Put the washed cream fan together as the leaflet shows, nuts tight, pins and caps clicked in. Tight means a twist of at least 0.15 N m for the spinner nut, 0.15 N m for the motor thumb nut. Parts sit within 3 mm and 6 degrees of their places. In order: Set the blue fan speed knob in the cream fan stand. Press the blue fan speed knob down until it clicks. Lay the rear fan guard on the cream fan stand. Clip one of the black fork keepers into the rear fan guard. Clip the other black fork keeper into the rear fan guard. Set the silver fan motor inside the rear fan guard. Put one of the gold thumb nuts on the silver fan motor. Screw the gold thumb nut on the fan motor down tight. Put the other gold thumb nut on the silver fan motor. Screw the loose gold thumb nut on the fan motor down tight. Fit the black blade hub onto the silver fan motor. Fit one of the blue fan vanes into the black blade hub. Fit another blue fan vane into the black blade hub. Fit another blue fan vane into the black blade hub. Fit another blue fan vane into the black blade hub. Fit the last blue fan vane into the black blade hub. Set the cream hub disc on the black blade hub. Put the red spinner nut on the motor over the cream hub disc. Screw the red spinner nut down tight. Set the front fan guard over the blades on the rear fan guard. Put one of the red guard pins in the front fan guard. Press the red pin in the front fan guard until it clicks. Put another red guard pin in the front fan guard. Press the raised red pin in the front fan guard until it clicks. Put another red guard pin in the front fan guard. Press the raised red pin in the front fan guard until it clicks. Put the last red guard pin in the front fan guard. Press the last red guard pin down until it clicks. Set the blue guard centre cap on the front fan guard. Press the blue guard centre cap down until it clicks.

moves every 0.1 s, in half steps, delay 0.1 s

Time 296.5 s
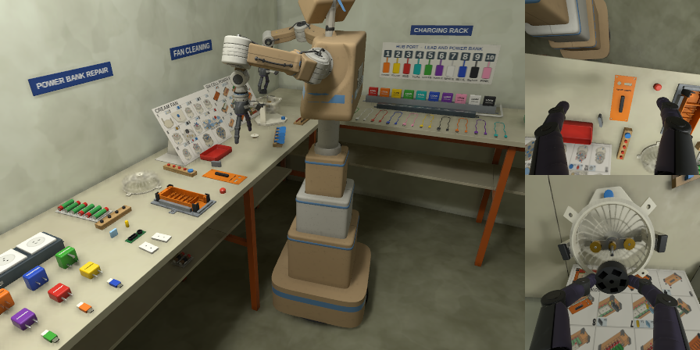C527 R492638802486599508455500411040t500470646i500528646e552554781 L473636610500600500467500406126t500575646i500426647e476545561

R505498498
R507498499
hold
hold
hold
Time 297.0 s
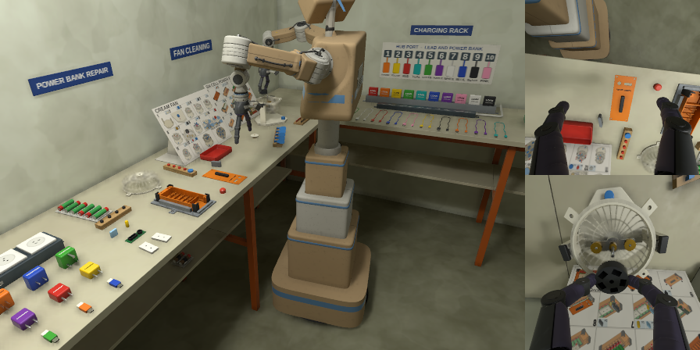C527 R493638802486599508455500411040t500470646i500528646e553554781 L473636610500600500467500406126t500575646i500426647e476545561

R517498490
R531500482498500499500
R533502483
R526504484
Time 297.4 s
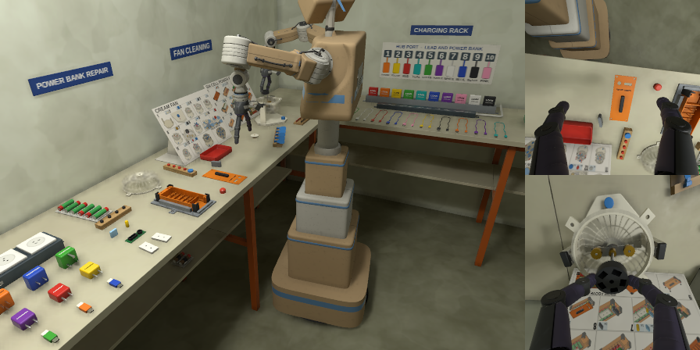C527 R496639801486599507455500411040t500470646i500528646e556554783 L473636610500600500467500406126t500575646i500426647e476545561

R515504491
hold
hold
R503496497
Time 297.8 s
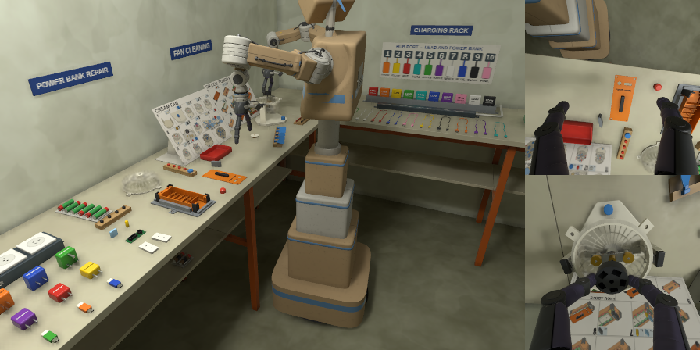C527 R499640799486599507455500411040t500470646i500528646e559554784 L473636610500600500467500406126t500575646i500426647e476545561

hold
hold
hold
R503498497
R503500497
